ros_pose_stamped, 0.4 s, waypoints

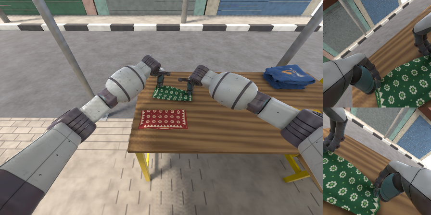R 882 -197 824, 3 0 -100, 98 -18 3, 0, tips 23 51 152, 30 72 154, 6 70 153. L 931 13 852, 4 0 -100, -97 22 -4, 0, tips 22 -53 151, 30 -70 153, 6 -67 152. Base. Head 0 48. Camera 205 0 1416, 67 0 -74, 0 -100 0
right_pose: {position: {x: 0.8823, y: -0.1968, z: 0.8242}, orientation: {x: 0.767, y: 0.642, z: 0.009, w: 0.011}}
right_gripper: {position: 0.0000}
right_thumb: {thumb_x: 0.0230, thumb_y: 0.0510, thumb_z: 0.1517}
right_index: {index_x: 0.0301, index_y: 0.0715, index_z: 0.1542}
right_middle: {middle_x: 0.0062, middle_y: 0.0700, middle_z: 0.1534}
left_pose: {position: {x: 0.9306, y: 0.0128, z: 0.8523}, orientation: {x: -0.624, y: 0.781, z: -0.012, w: 0.017}}
left_gripper: {position: 0.0000}
left_thumb: {thumb_x: 0.0224, thumb_y: -0.0528, thumb_z: 0.1509}
left_index: {index_x: 0.0301, index_y: -0.0695, index_z: 0.1534}
left_middle: {middle_x: 0.0063, middle_y: -0.0667, middle_z: 0.1522}
base: {forward: 0.0000, left: 0.0000, turn_left: 0.000}
head: {pan: 0.001, tilt: 0.839}

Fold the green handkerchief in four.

right_pose: {position: {x: 0.8809, y: -0.1966, z: 0.8266}, orientation: {x: 0.765, y: 0.644, z: 0.003, w: 0.006}}
right_thumb: {thumb_x: 0.0248, thumb_y: 0.0718, thumb_z: 0.1433}
right_index: {index_x: 0.0293, index_y: 0.0554, index_z: 0.1479}
right_middle: {middle_x: 0.0062, middle_y: 0.0640, middle_z: 0.1505}
left_pose: {position: {x: 0.9294, y: 0.0128, z: 0.8533}, orientation: {x: -0.624, y: 0.781, z: -0.012, w: 0.017}}
left_gripper: {position: 0.0002}
left_thumb: {thumb_x: 0.0246, thumb_y: -0.0714, thumb_z: 0.1437}
left_index: {index_x: 0.0293, index_y: -0.0545, index_z: 0.1473}
left_middle: {middle_x: 0.0066, middle_y: -0.0627, middle_z: 0.1501}
base: {forward: 0.0000, left: 0.0001, turn_left: 0.000}
head: {pan: -0.002, tilt: 0.840}
